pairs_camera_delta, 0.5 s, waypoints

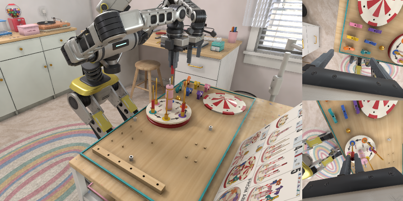R 96 -157 886, 0 87 49, 74 33 -58, 12. L 230 -231 1093, 0 87 50, -56 41 -72, 110. Base. Camera 527, 0 -87 -50

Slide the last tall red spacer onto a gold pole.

R: position x=-1 y=+60 z=+35 grip=-3 | L: position x=+0 y=+0 z=+0 | base forward=+0 left=+0 turn_left=+0.0
